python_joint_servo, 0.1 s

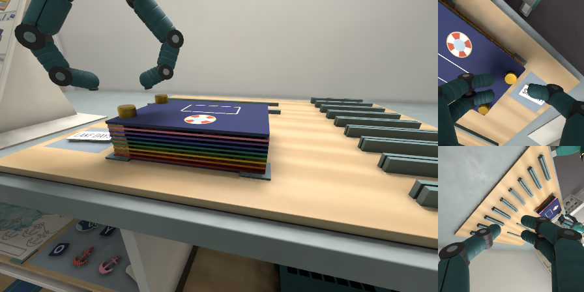R joints 128 94 -86 73 -39 98 56, 517 -361 1016, -6 59 -80, -73 52 44, 27, tips 0 -23 145, 12 22 146, -12 21 146. L joints 140 82 -98 138 -74 75 -153, 361 176 868, 0 -1 -100, -58 82 -1, 40, tips 0 29 129, 12 -28 131, -12 -28 131. Torso joints 342. Base. Head 13 25. Camera 179 21 895, 88 21 -42, 23 -97 0
right.servo_j([2.241, 1.646, -1.507, 1.271, -0.689, 1.715, 0.976])
right.gripper.move(0.027)
right.move_thumb(0.000, -0.023, 0.145)
right.move_index(0.012, 0.022, 0.146)
right.move_middle(-0.012, 0.021, 0.146)
left.servo_j([2.442, 1.426, -1.717, 2.415, -1.288, 1.308, -2.678])
left.gripper.move(0.040)
left.move_thumb(0.000, 0.029, 0.129)
left.move_index(0.012, -0.028, 0.131)
left.move_middle(-0.012, -0.028, 0.131)
torso.move(0.342)
base.move(0.000, 0.000, 0.000)
head.move(0.232, 0.434)

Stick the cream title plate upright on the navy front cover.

right.move_middle(-0.012, 0.022, 0.146)
left.servo_j([2.462, 1.434, -1.704, 2.400, -1.248, 1.329, -2.507])
left.move_index(0.012, -0.027, 0.131)
left.move_middle(-0.012, -0.029, 0.131)
